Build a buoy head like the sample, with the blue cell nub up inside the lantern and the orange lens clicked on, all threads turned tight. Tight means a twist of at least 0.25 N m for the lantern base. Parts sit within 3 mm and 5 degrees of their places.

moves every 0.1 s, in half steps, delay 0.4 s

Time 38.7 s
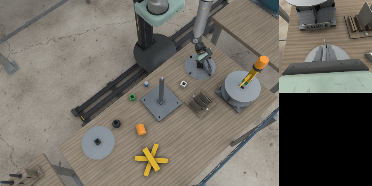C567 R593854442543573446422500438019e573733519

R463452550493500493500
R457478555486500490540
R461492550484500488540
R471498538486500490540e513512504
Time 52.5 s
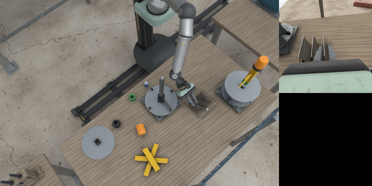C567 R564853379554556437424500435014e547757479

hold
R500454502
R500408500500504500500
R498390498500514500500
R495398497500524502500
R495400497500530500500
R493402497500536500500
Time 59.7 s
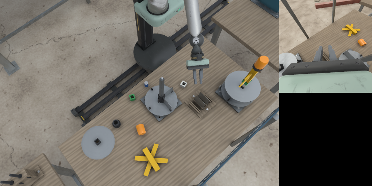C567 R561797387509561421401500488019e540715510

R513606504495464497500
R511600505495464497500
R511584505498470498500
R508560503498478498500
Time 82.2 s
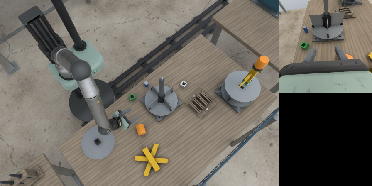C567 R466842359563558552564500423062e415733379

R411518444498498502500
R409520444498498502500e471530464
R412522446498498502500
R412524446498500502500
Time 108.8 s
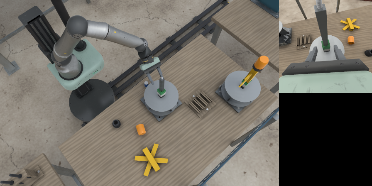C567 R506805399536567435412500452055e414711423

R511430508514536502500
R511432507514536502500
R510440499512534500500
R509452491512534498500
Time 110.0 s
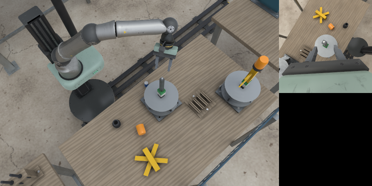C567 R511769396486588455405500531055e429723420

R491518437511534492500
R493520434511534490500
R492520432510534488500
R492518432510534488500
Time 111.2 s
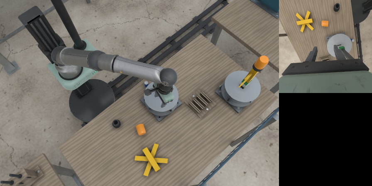C567 R506779355487599494456500590055e433740394

R485554464502534484500
R485560466500534484500
R481564468500532484500e454476478
R481568468499532482500
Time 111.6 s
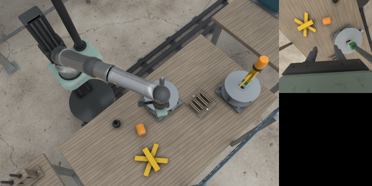C567 R504787342497600499481500598055e427739386

R482568470497534482500
R480568475496534484500
R480572473496534484500
R480572473494532483500
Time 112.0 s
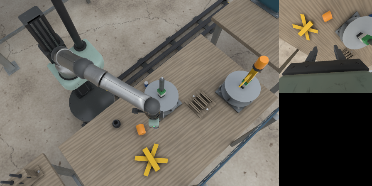C567 R500800335510600499507500600055e417734381

R478572473492532485500
R478570473492534485500
R480572471492534485500
R478572471490534485500
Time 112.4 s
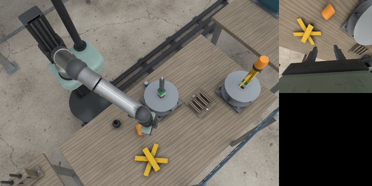C567 R496816328521597493533500595055e411730379

R478572473490532487500
R478572473488532488500
R477572469488534488500
R478568473488532490500
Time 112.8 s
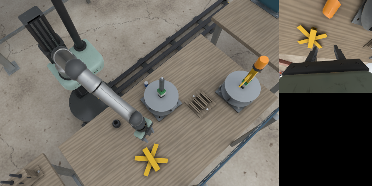C567 R491832322529594480556500583055e411731379

R481556477489528492500
R485540482491520495500
R491522491494510499500
R497506496
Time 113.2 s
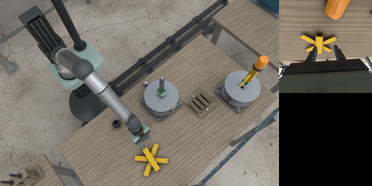C567 R486848315531588465575500566055e419735381

hold
hold
R505520493
R512540484
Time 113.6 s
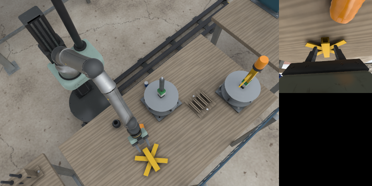C567 R483858311529585455584500554055e428741386

R512544482
R510534484
R507522491
R503514495
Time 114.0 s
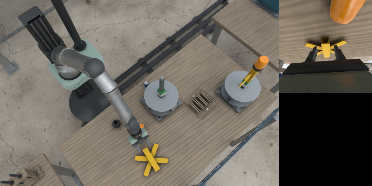C567 R483859311528584455584500554055e429743386

R502506498
hold
hold
R500500500500500500460
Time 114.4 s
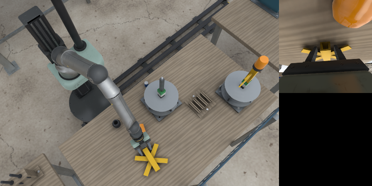C567 R485867307528585455584500554055e431750382

R500500500500500500460
R500500500500500500460
R500500500500500500490
R500500500500500500490
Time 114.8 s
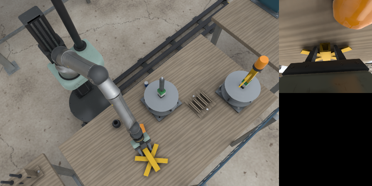C567 R486868307528585455584500554055e432751382

R500500500500500500490
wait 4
R501456508504494501500
R504418516507486503500
R503416524509478505500
R505442532511470508500
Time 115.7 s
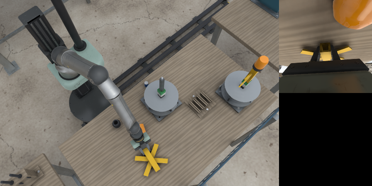C567 R486868307528585455584500554032e432751382

R505450532512466510500
R505450534512466510500
R505452534510466513500
R503452532510466513500
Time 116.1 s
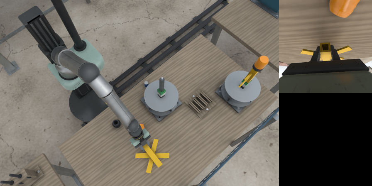C567 R486854311530588464577500564032e423741380

R503452534510466513500
R503452532508466513500
R503452532506466513500
R501452532506468515500
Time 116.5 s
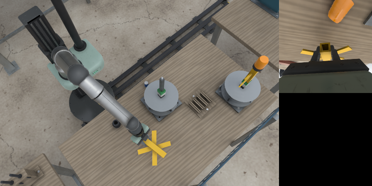C567 R487844319529593479557500582032e412736375

R503452532504468516500
R503454532504466514500
R501454532504466516500
R500452530502468516500
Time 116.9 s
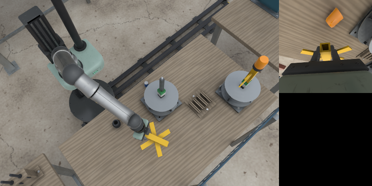C567 R487833326523597492534500594032e408733374

R502452530500468516500
R502452528498468516500
R502452528498466516500
R504450528498466514500
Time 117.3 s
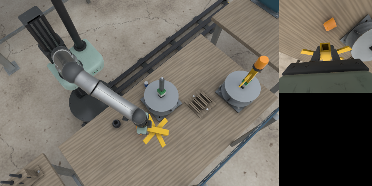C567 R488823333512599499508500600032e408731376

R503450524496468515500
R503450524496468515500
R505450523496468515500
R505450521494466515500
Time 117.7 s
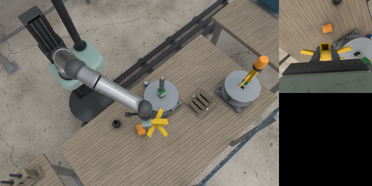C567 R488812340499600500483500598032e411729380

R507450521492466515500
R507450519492468513500
R509450519492468513500
R509448519490466512500
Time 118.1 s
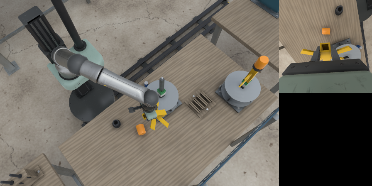C567 R489801345488599495458500591032e414728384

R509448521490466512500
R507448521490466512500
R511450519487468510500
R511448519487468508500
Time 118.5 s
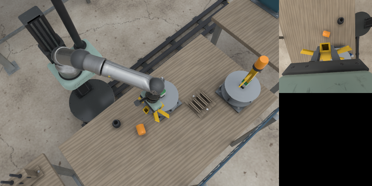C567 R491790349480597484436500577032e417727389

R511448519487466508500e495484521
R511448519485466508500
R511448519485468508500
R513448518485468506500
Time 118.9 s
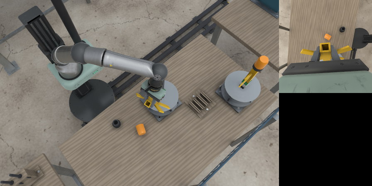C567 R493778354478593470419500558032e418723396

R512448516484466504500
R513446518484466504500
R513446520484468502500
R515448520486468502500
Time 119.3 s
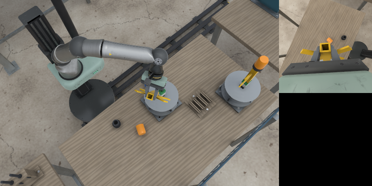C567 R495767358482587454406500535032e417719401

R515450522486466500500
R515452522484466500500
R516458526484466498500
R519466532484466498500
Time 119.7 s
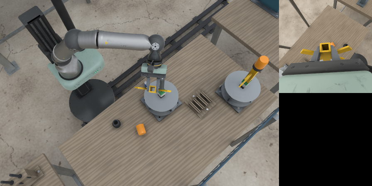C567 R498755362494581441401500510032e413714407

R519476536483468496500
R520484540485468496500
R521492546485466496500
R523498549485466494500
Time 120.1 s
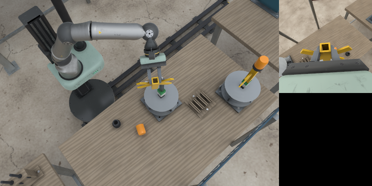C567 R502745368511573432401500484032e406708412

R523504551487466492500
R523506551487468492500
R518506544489472493500
R515504532493480495500
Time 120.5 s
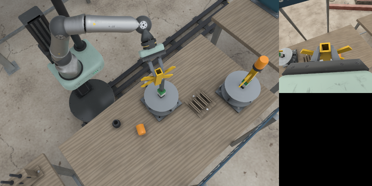C567 R506742377531563429409499459032e398703418

R506502515497490496500
hold
hold
R500498500
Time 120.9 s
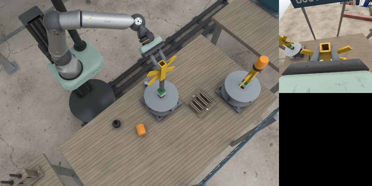C567 R511744387550555433420500440032e392700422

R500502500
R500516500
R500530500
R502532500
R500526500
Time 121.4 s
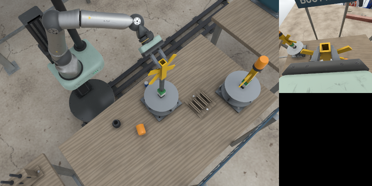C567 R511744389553554434422500438032e391700423

R500528500
R500538500
R500568500
R500596500e527512480
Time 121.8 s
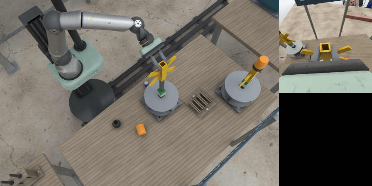C567 R512749389553554434422500438032e392700423

R500608500e537518477
R498606500e539520478
R500584502
R500558500
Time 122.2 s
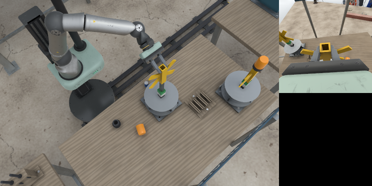C567 R512759388553554434422500438032e394701422

R498534500
R498520500500500500520
R500508500
hold
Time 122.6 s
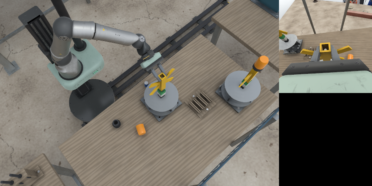C567 R512781388553553434422500438032e403705417

R500500500
hold
hold
R476474530
